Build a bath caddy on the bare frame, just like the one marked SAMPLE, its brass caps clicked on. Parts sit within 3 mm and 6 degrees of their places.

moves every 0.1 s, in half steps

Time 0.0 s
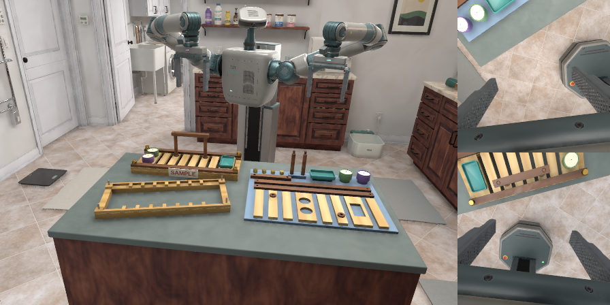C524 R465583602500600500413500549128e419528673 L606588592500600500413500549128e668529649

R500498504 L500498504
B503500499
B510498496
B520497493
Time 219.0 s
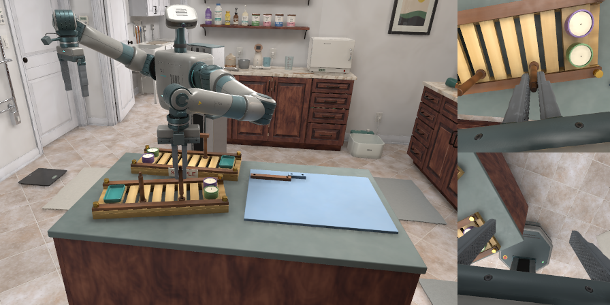C524 R354583573500600500424500565128e323527652 L466631489500600500599500512013e533584538

L501512503
L501512504
L499512504
L499512504
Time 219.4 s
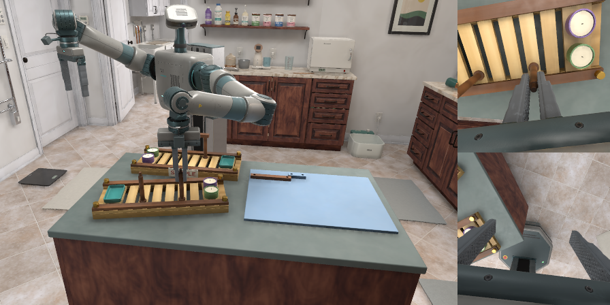C524 R354583573500600500424500565128e323527652 L466633489500600500599500512013e533585539

L499508502
hold
L501500503
hold
hold
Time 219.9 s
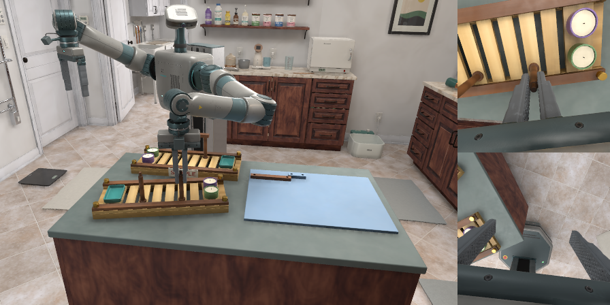C524 R354583573500600500424500565128e323527652 L466634489500600500599500512013e533585539

L501500503500500500510
L499500502500500500509
hold
L499496504
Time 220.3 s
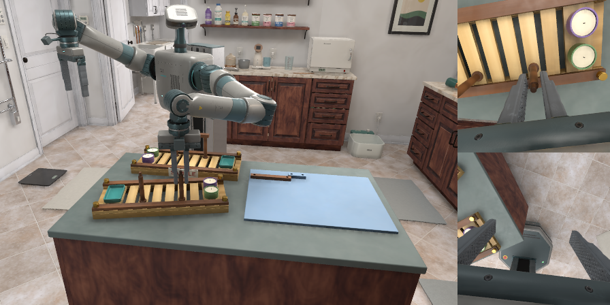C524 R354583573500600500424500565128e323527652 L466635489500600500599500512022e533585539

L501484504
L501466504
L502438505
L504410506
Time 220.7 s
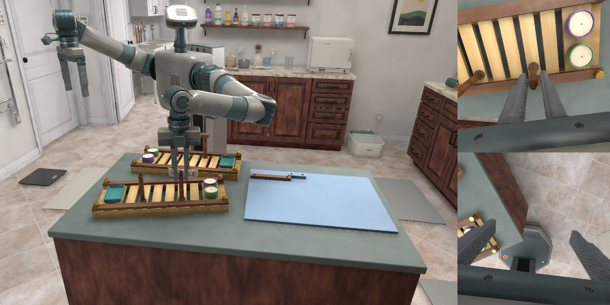C524 R354583573500600500424500565128e323527652 L467632489500600500599500512022e533584539

L523406519500492500500
L555424537500478500500
L584456556501466498506
L604482565500458500500
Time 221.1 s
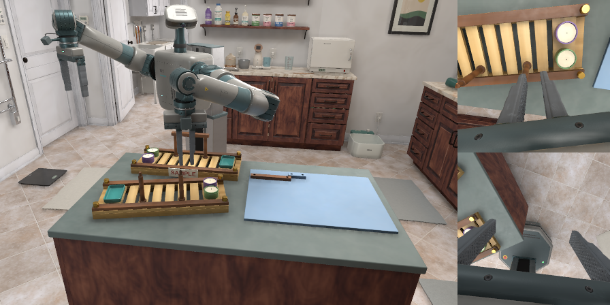C524 R353583573500600500424500565128e323527652 L471619492500600500598500519023e538581541

L609498569500454500500
L608508571502452501500
L606514571503452499500
L604516570503452499500
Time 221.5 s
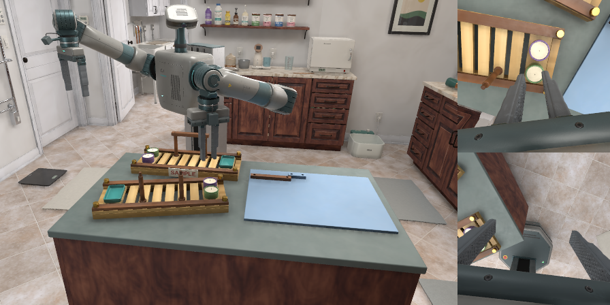C524 R354583573500600500424500565128e323527652 L490620504500600499589500545028e555578553

L604520570502452501500
L604524570502450501500
L606526570500450500500e585466605
L604528570500452500500
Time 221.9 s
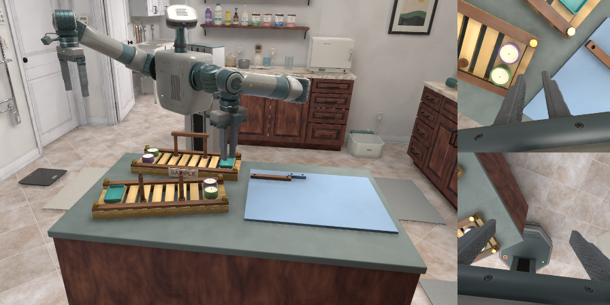C524 R354583573500600500424500565128e323527652 L505623513500600500576500565028e571572569

L603532567500452500500
L601536567502452501500
L601540567502452501500
L601542567500452500500e547476606
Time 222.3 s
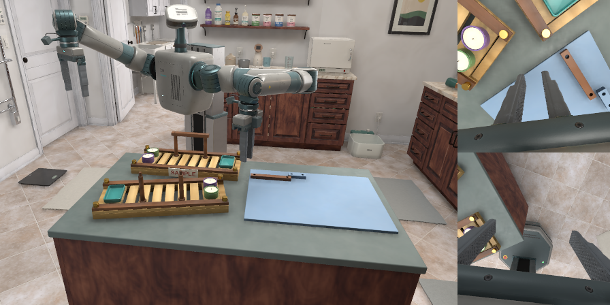C524 R354583573500600500424500565128e323527652 L523629525500600500553500585028e581566587

L599546566500452500500
L596552563500452500500
L589560560500452500500
L581568553500454500500
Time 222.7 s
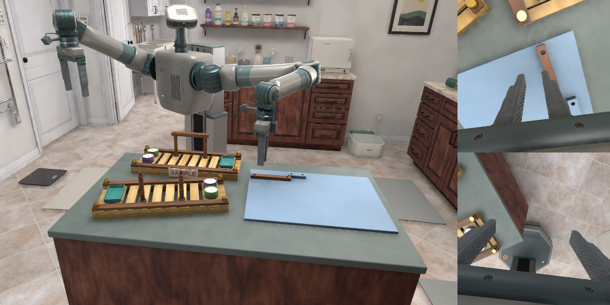C524 R354583573500600500424500565128e323527652 L539638534500600500529500596028e588563604

L563568542500462500500
L542562530500476500500e508506531
L524546517501486498500
L510526508
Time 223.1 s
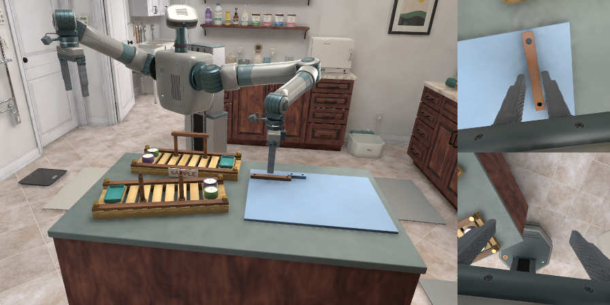C524 R354583573500600500424500565128e323527652 L547648540500600500512500599028e590563611

hold
L501502504
hold
hold
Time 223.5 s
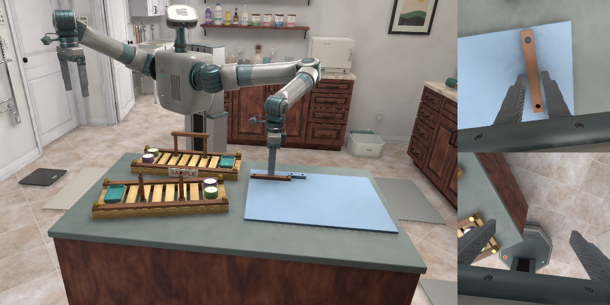C524 R354583573500600500424500565128e323527652 L548650540500600500511500599028e590563611

L501510503
L501522503
L499530502
L499530502
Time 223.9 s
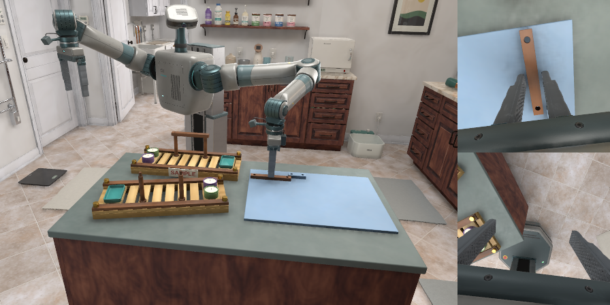C524 R354583573500600500424500565128e323527652 L548653540500600501511499599028e589563611

L499522502
L499512502
hold
hold
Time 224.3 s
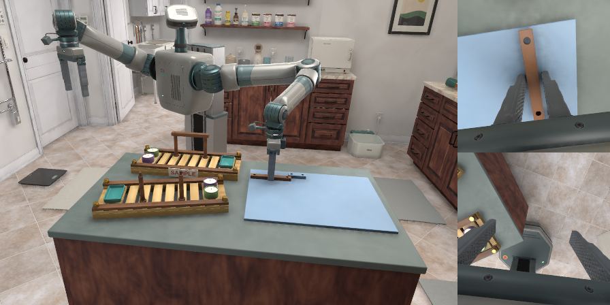C524 R354583573500600500424500565128e323527652 L548656540500600501511499599028e589563610

hold
L501498503500500500471
hold
hold
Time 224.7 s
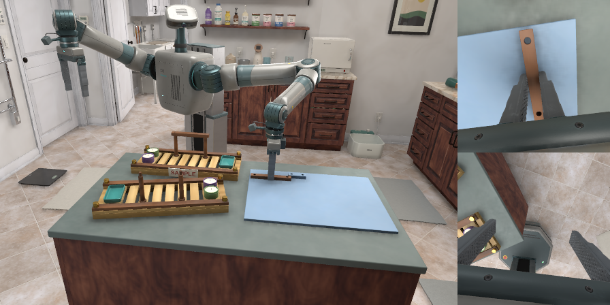C524 R354583573500600500424500565128e323527652 L548656540500600501511499599019e589563610

hold
L497488501
L496468501
L479444492e498498493
L457424478497496501500e491500471
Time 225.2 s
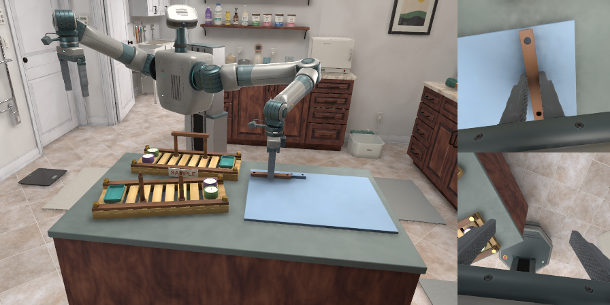C524 R354583573500600500424500565128e323527652 L547653539500600500511500599019e589563610

L430414464500494500500e486508444
L408416449500492500500
L394424440500492500500
L387432436500492500500
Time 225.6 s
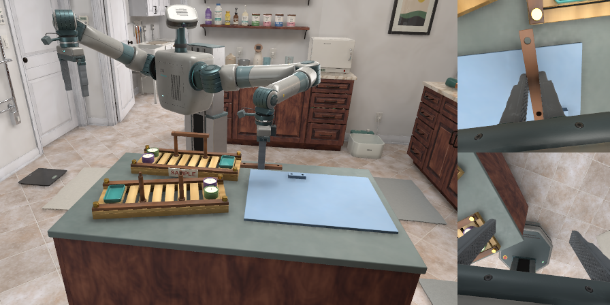C524 R354583573500600500424500565128e323527652 L535640532500600500507500600019e586564599

L383438434500492500500
L379444435500492500500
L377450434500490500500
L376454432499490502500
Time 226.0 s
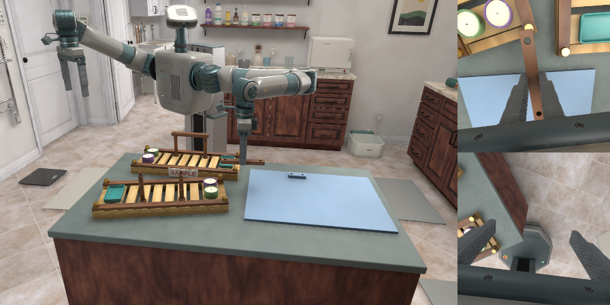C524 R354583573500600500424500565128e323527652 L516631521500600500503500600019e577568579

L376458432499490502500
L374460431497492501500
L374462431498492499500
L374464431498492499500e380542384
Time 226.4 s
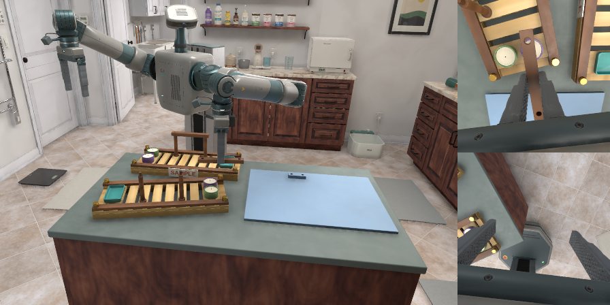C524 R354583573500600500424500565128e323527652 L496625509500600500498500600019e562576559

L372468430498492499500e371534392
L372470430498492499500e369524404
L372474430498492499500e364518412
L372478430498490499500e364506423
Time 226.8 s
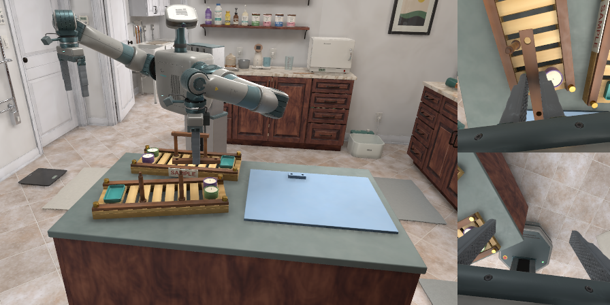C524 R354583573500600500424500565128e323527652 L476620498500600501493499600019e542580543

L374486431e371484434
L382494434498492499500e379474446
L401502445497494501500e398478459
L426512458e424494470
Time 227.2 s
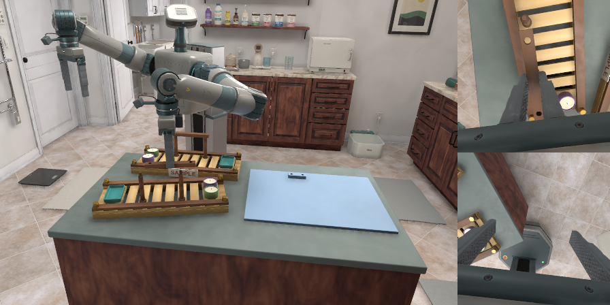C524 R354583573500600500424500565128e323527652 L457619487501600501489499599019e522578534

L454516475e450504484
L479514488497498501500e474504490
hold
L497500501
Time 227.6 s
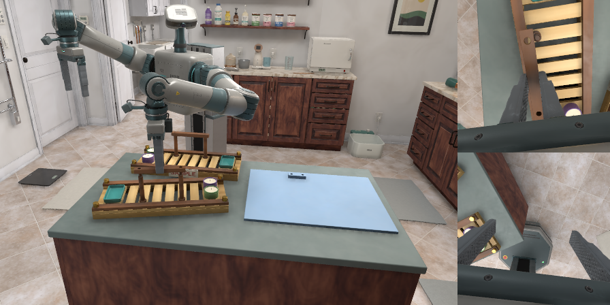C524 R354583573500600500424500565128e323527652 L451621483500600500487500599019e517578532

hold
hold
hold
hold
L500498506
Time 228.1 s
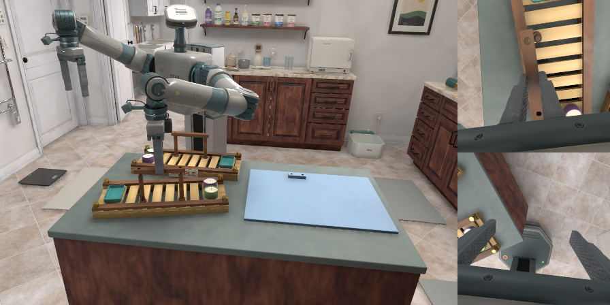C524 R354583573500600500424500565128e323527652 L451622483500600500487500599019e517578532

L500498511
L499498515
L498498516
L498498518
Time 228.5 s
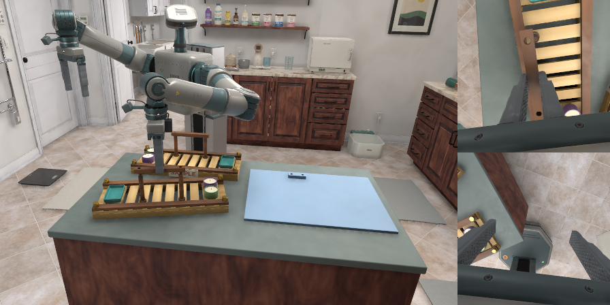C524 R354583573500600500424500565128e323527652 L451622484500600500487500599019e518578532

L498498518
L498498518
L499500515
L499504508
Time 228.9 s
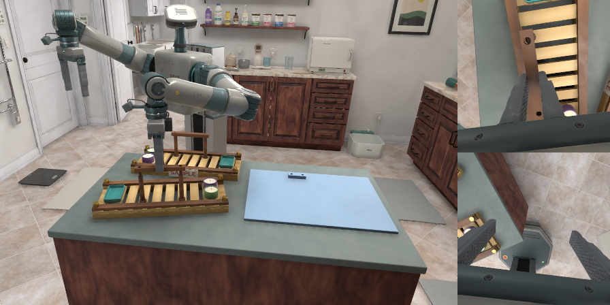C524 R354583573500600500424500565128e323527652 L450622487500600500487500599019e519578533

L500506506
L499508504
L499510504
L499510502
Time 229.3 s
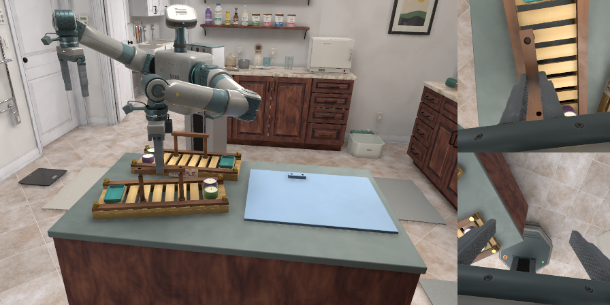C524 R354583573500600500424500565128e323527652 L450624487500600500487500599019e519579533

L499510502
L501510503
L501510504
L501510504
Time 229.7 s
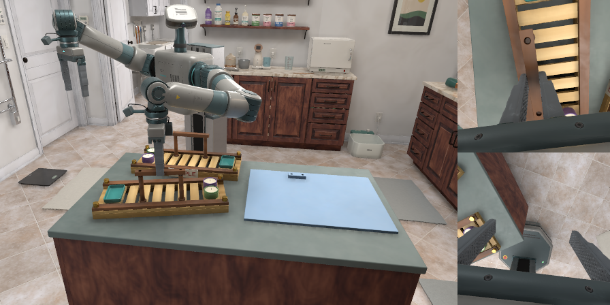C524 R354583573500600500424500565128e323527652 L450625487500600500487500599019e519580533

hold
hold
hold
L499498502
hold
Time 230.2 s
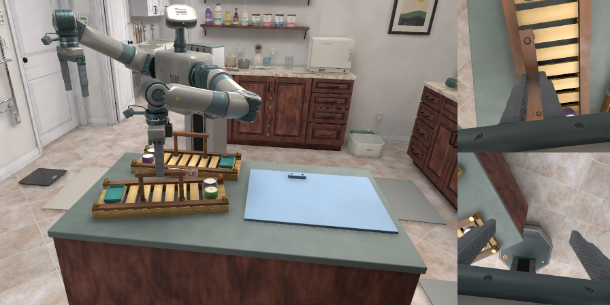C524 R354583573500600500424500565128e323527652 L450627487500600500487500599019e519580533

L499498502500500500510
L499498502500500500508
hold
L501484504
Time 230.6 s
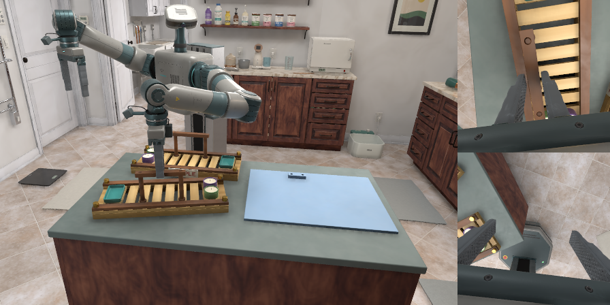C524 R354583573500600500424500565128e323527652 L450627487500600500487500599027e519580533

L501464504
Re501504496 L511434504e496470499
L526408505500500500512e507450505
L554398509e529436513
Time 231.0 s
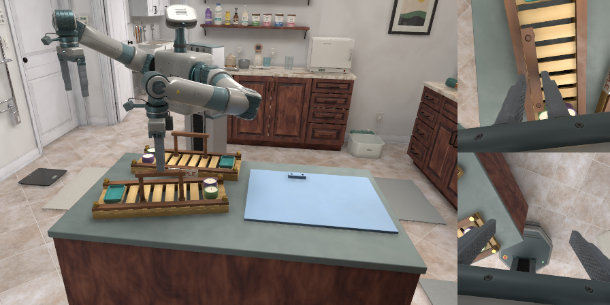C524 R354583573500600500424500565128e323527652 L452619487500600500487500599038e519576533

L581400510500500500512e546442519
L602418512
L609440512
L596470511
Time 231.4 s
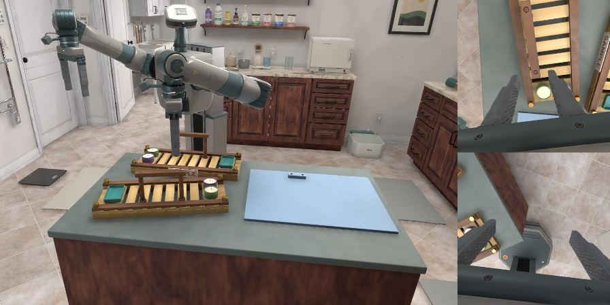C524 R354583573500600500424500565128e323527652 L466605488500600500487500599050e529569537

L571494509
L542506507
hold
L507502505
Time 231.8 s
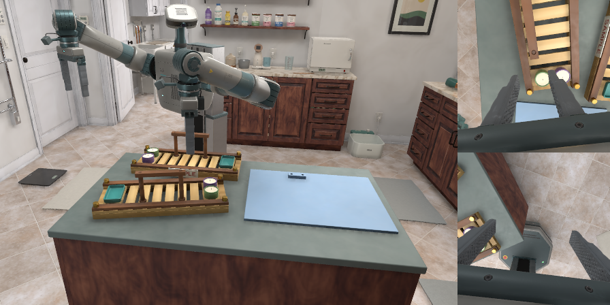C524 R354583573500600500424500566128e323527652 L475605489500600500487500599050e535570540

hold
hold
hold
hold
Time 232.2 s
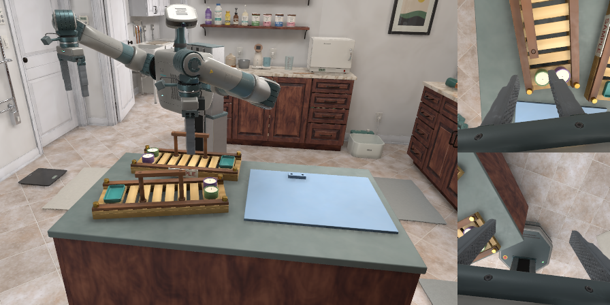C524 R354583573500600500424500565128e323527652 L475605489500600500487500599050e536570540

hold
hold
hold
hold
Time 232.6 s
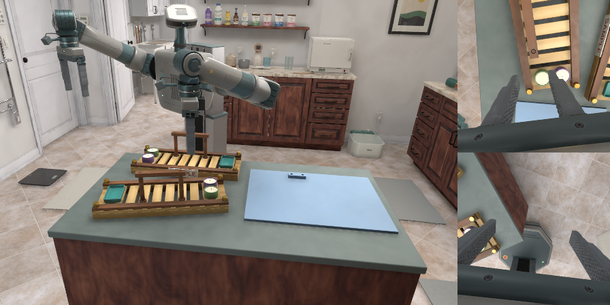C524 R354583573500600500424500565128e323527652 L475605489500600501487500599050e536570540

done
